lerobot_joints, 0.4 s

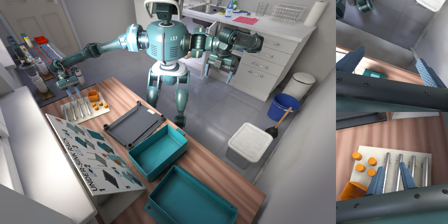R joints 18 72 -7 78 -71 78 -75, 472 -481 118, 40 54 -74, 87 -48 12, 32. L joints 120 72 -93 114 110 -110 20, 359 330 283, -1 0 -100, 43 90 0, 110. Torso joints 313. Base. Camera 1102 201 742, -69 -12 -71, -18 98 0
{"right_j1.pos": 17.9, "right_j2.pos": 72.4, "right_j3.pos": -7.5, "right_j4.pos": 77.6, "right_j5.pos": -71.4, "right_j6.pos": 77.9, "right_j7.pos": -74.9, "right_grip.pos": 29, "left_j1.pos": 119.9, "left_j2.pos": 71.9, "left_j3.pos": -92.5, "left_j4.pos": 114.2, "left_j5.pos": 110.2, "left_j6.pos": -109.6, "left_j7.pos": 20.3, "left_grip.pos": 100, "t1.pos": 313.0, "forward.pos": 0.0, "left.pos": 0.0, "turn_left.pos": 0.0}

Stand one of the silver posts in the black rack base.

{"right_j1.pos": 11.8, "right_j2.pos": 71.0, "right_j3.pos": -6.0, "right_j4.pos": 77.3, "right_j5.pos": -71.1, "right_j6.pos": 67.8, "right_j7.pos": -64.7, "right_grip.pos": 29, "left_j1.pos": 119.9, "left_j2.pos": 71.9, "left_j3.pos": -92.6, "left_j4.pos": 114.2, "left_j5.pos": 110.2, "left_j6.pos": -109.6, "left_j7.pos": 20.3, "left_grip.pos": 100, "t1.pos": 313.0, "forward.pos": 0.0, "left.pos": 0.1, "turn_left.pos": 0.0}
